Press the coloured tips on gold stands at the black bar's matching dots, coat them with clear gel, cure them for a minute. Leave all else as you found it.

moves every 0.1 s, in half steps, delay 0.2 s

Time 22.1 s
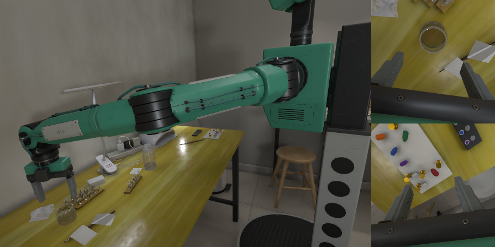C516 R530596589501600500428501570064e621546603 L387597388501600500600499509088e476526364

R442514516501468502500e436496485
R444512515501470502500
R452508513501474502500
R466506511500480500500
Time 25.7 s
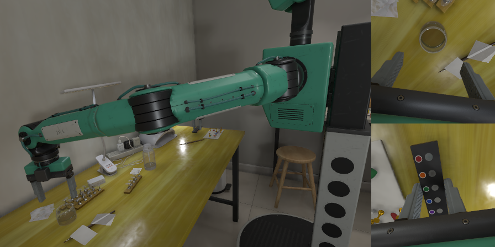C516 R508612582500600500408500539033e601552595 L387597388501600500600499509088e477526364

R521490404498506501500
R521496402497506500500
R521496402499506498500
R521498402500506500500
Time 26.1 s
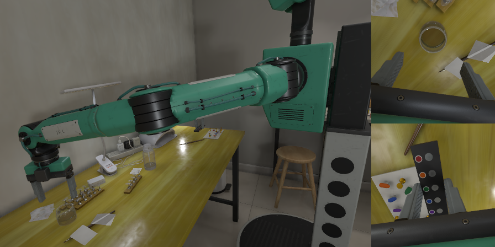C516 R512607564499600500410499543033e601553595 L387597388501600500600499509088e477526364

R521498402500506500500
R520498403500506500500
R521502404499506498500e465516474
R520516413499504498500
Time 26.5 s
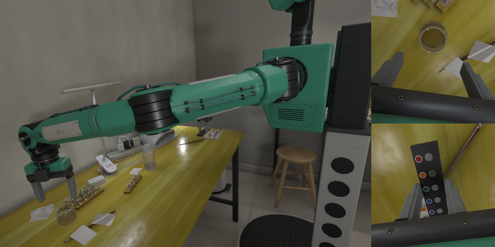C516 R517607539500600500412499548033e595558589 L387597388501600500600499509088e476526364

R516530425500504500500
R515546444498504501500
R510550463498504501500
R507538482
